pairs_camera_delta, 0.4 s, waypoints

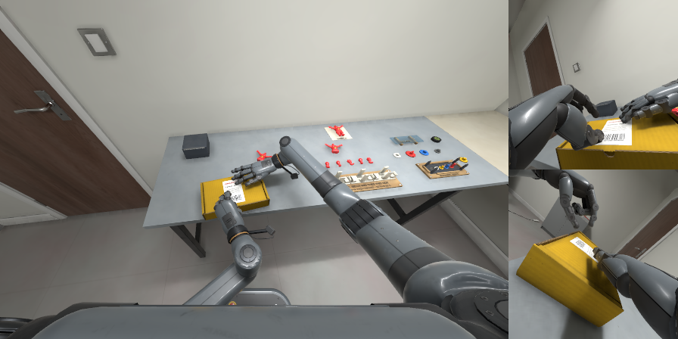R -3 60 766, -35 63 69, -91 -7 -40, 18, tips 58 103 74, 32 132 107, 6 143 112, -22 144 97. L -86 113 620, -13 -16 98, 57 80 20, 12, tips 17 -27 124, 25 -66 125, 6 -44 75, -13 -40 66. Base. Head 0 50. Camera 645, 0 -64 -76

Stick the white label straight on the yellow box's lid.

R: position x=+4 y=+5 z=-11 rotation rx=-0.1 ry=+4.3 rz=-2.6 grip=-18 thumb thumb_x=+0 thumb_y=+0 thumb_z=+0 index index_x=-1 index_y=-6 index_z=+3 middle middle_x=+0 middle_y=-16 middle_z=+10 ring ring_x=+0 ring_y=-1 ring_z=+0 | L: position x=-29 y=-10 z=-27 rotation rx=-0.2 ry=+0.0 rz=+0.0 grip=+22 thumb thumb_x=+0 thumb_y=+17 thumb_z=+0 index index_x=+1 index_y=-17 index_z=+1 middle middle_x=+0 middle_y=+0 middle_z=+0 ring ring_x=+0 ring_y=+0 ring_z=+0 | base forward=+0 left=+0 turn_left=+0.0
